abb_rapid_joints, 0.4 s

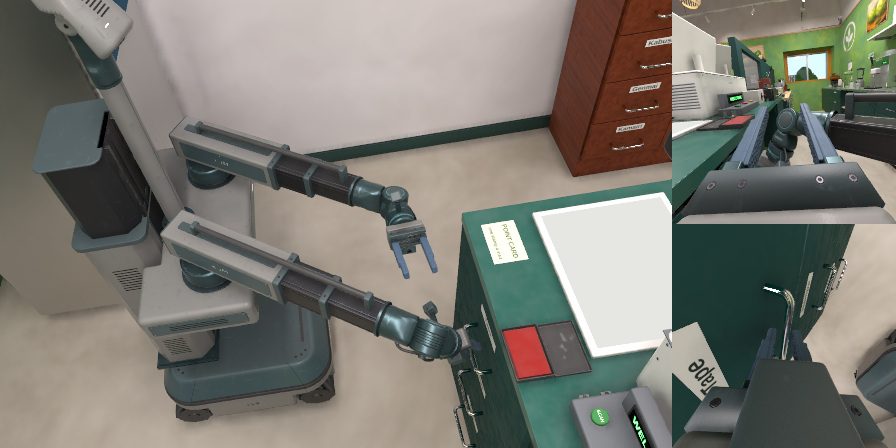R joints 35 90 94 29 -76 47, 639 -451 83, 47 25 -85, -87 -1 -49, 23. L joints -34 80 88 107 -54 79, 534 -382 341, 6 -97 24, -100 -6 0, 46. Torso joints 423. Camera 398 -1058 1373, -1 63 -78, 99 -11 -11
T_ROB_R: MoveAbsJ [35.4,89.5,94.3,29.2,-76.0,46.7], vmax, fine, tool0;
T_ROB_R: g_MoveTo 22.7;
T_ROB_L: MoveAbsJ [-34.3,79.5,88.4,107.3,-53.5,79.4], vmax, fine, tool0;
T_ROB_L: g_MoveTo 46.5;
Set_torso [423.3];

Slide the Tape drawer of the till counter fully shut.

T_ROB_R: MoveAbsJ [41.6,60.6,65.3,39.9,-71.7,36.4], vmax, fine, tool0;
T_ROB_R: g_MoveTo 44.7;
